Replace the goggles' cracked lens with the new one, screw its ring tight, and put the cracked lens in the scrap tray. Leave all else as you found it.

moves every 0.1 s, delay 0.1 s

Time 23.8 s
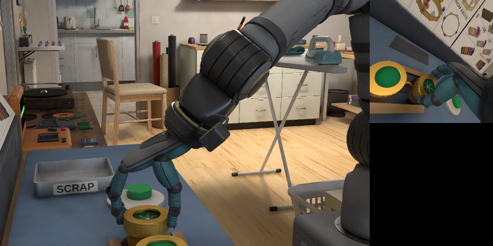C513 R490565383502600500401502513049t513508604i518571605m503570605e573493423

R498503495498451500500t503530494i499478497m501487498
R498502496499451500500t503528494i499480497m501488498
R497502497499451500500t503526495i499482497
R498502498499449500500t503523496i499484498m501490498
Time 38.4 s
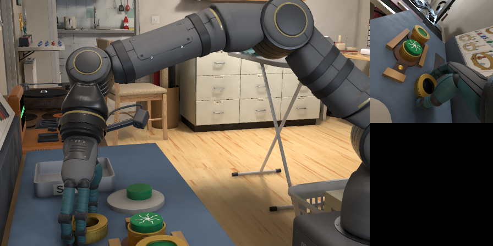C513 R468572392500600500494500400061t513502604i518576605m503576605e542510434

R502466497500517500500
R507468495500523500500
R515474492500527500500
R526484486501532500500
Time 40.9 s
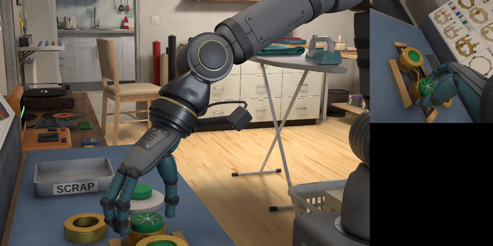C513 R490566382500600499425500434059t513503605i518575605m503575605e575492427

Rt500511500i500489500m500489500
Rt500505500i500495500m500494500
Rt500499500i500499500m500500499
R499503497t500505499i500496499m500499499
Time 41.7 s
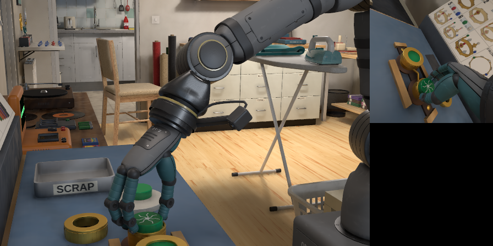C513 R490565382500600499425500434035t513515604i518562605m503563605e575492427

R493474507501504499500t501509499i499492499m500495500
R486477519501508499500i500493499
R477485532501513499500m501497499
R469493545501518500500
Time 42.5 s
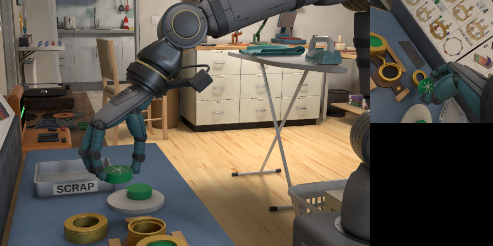C513 R477556403500600499410500456035t513514605i518562606m504562605e575492428

R458502565501525500500
R459502563501524500500t500513498i499492498m500496499
R461502560501524500500t501514498i499491498m500495499
R466504553501520500500
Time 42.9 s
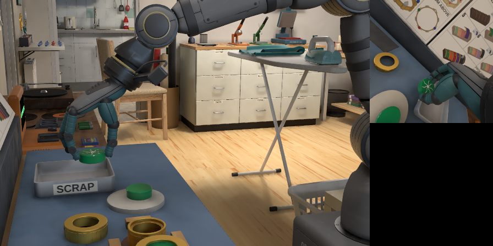C513 R464556424500600499402500481035t513514604i518561605m504562605e569494431

R472508544501516500500
R479516532501511500500i500491498
R487524519t502515497
R493526509t501510499i500493499m500497499
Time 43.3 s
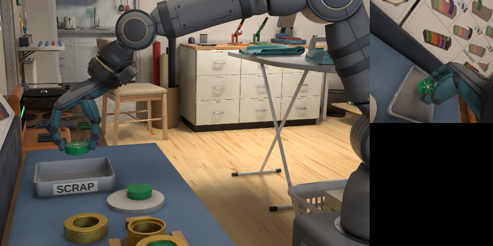C513 R455558438500600500400500498035t513514605i518561605m503561605e561497433

hold
R499511499
hold
hold
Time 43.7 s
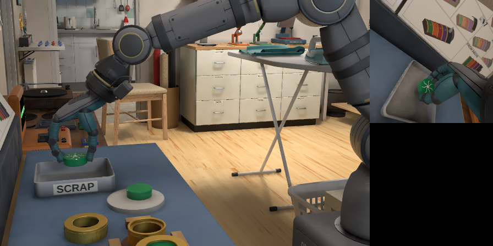C513 R454563440500600500400500499035t513514605i518561606m503562605e558498433

hold
hold
hold
R501502496
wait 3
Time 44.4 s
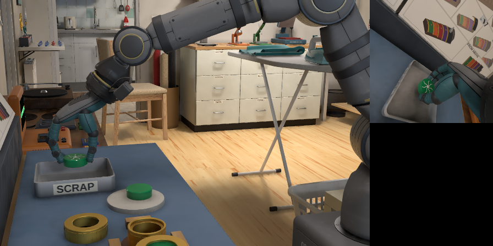C513 R454564440500600500400500499035t513514605i518561606m503562605e558498433

hold
R500508497
R500514497
R500520497
R500522496
R500521496
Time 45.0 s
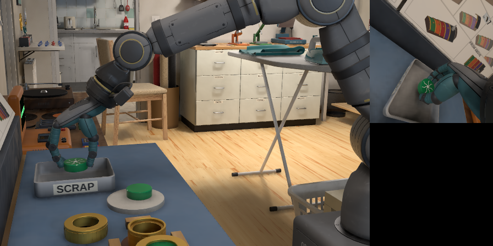C513 R454566440500600500400500499035t513514605i518561606m503562605e558498433

R500518496
hold
R500507497
hold
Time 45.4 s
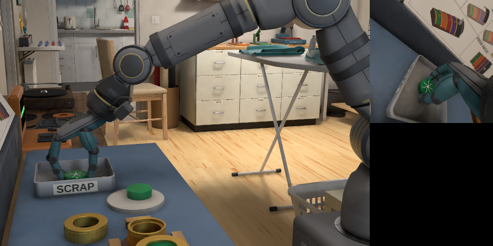C513 R454572439500600500400500499035t513514605i518561606m503562605e556499433

hold
Rt501509499i499495499
Rt500503500i500498500m500499500
Rt500499500i500501500m500501500
Rt500499500i500501500m500502500
Rt500498500i500502500m500502500
Rt500498500i500503500m500503500
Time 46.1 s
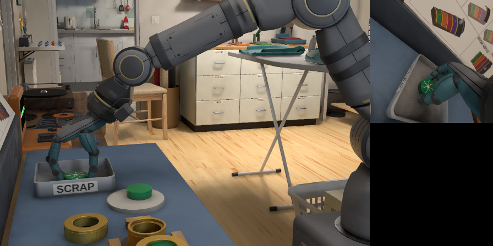C513 R454572439500600500400500499038t513512605i518563606m503563605e556499433

Rt500495500i500507500m500506500
Ri500507500m500507500
Rt500497500
Rt500499500
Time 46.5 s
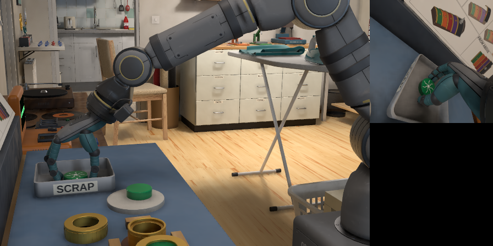C513 R454572439500600500400500499049t513508605i518569606m503569605e556499433

R500500497
R500491497t500501500
R500481497
R501470496500497500500
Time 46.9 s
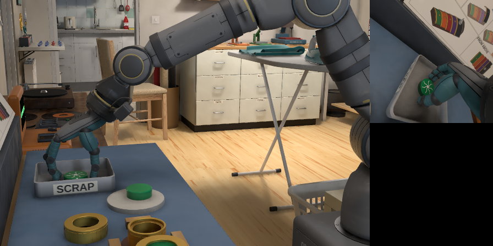C513 R454571439500600500400500499050t513508605i518571606m503571605e556499433

R504464495500493500500
R511467491500491500500
R521475485501489499500
R535486476501487499500
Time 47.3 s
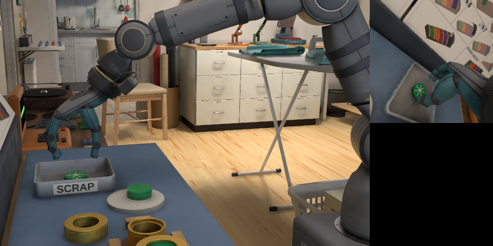C513 R455560438499600500400499493050t513508605i518571606m503571605e559497434

R546494468500484499500
R553498464500483499500
R554501463500483499500
R549503466500484499500
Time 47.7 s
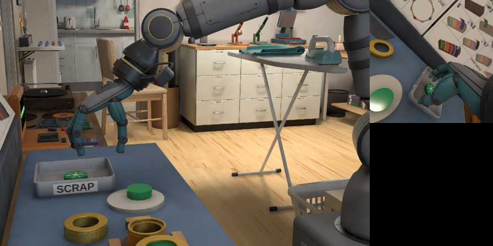C513 R469557430499600500403499476050t513508605i518571606m503571605e571493433

R541506471500487499500
R528511479500490499500
R518515485
R509514491
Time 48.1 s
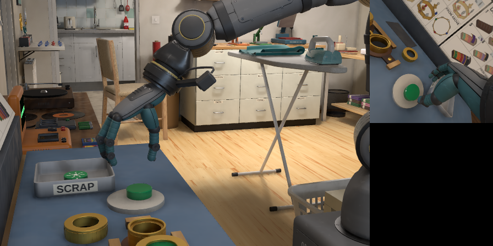C513 R482559422499600500407499463050t513508605i518571606m503571605e582491429

hold
hold
R500503497
hold
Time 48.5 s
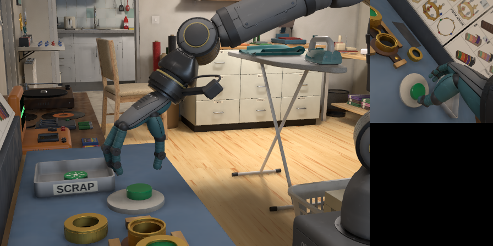C513 R483561421500600500408500461050t513508605i518571606m503571605e583491429

R499502497
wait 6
R499509498
R499516498
R499522499
